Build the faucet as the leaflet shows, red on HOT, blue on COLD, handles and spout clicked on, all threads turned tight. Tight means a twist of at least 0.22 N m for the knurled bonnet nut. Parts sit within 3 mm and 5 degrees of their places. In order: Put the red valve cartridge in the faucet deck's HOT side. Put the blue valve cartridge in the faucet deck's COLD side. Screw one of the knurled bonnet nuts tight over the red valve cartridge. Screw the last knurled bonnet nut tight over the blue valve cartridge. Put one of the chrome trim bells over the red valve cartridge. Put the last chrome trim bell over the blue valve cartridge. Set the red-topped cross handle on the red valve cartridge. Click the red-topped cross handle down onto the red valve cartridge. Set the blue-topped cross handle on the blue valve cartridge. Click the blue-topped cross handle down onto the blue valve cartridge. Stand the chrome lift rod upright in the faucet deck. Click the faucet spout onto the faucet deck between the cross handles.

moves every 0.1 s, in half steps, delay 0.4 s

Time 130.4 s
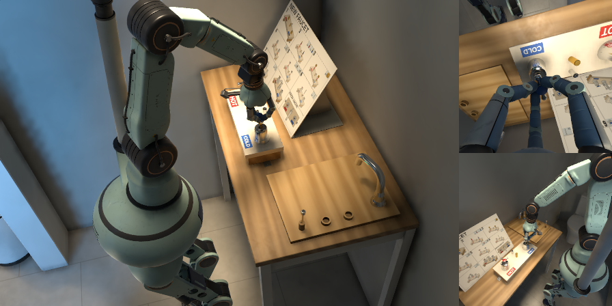C548 R503788543504600507551492586012t500496645i517509646m484509646e449668499

R500524500
R500522500
R500512500
hold
hold
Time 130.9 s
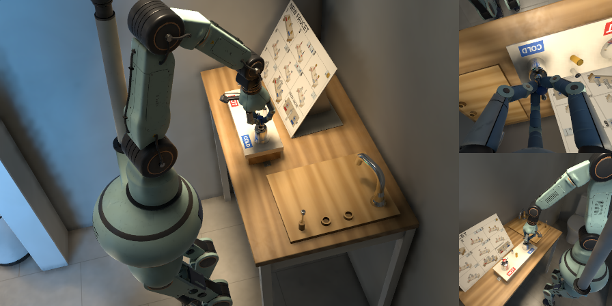C548 R504793543508599509551488585012t500496645i517509646m484509646e451669500

Rt500503498i492498497m509498497
R500500500t500501499i497499499m503499499
R500498500t500499500i501500500m499500500
R499494502t500497500i503502500m497501500
R501484503497500501500t500495500i504503500m496503500
R504476506496500505500t500485501i506504500m495504500
R509478513489500510500i503502500m497503500
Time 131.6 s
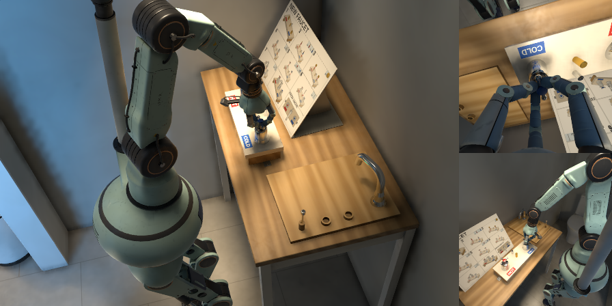C548 R504795542508599509551488585013t500495645i517509646m483509646e452669501

R512484517484500515500i499500501m501500500
R509492513489500510500t500496501i496498501m503498500
hold
hold
hold
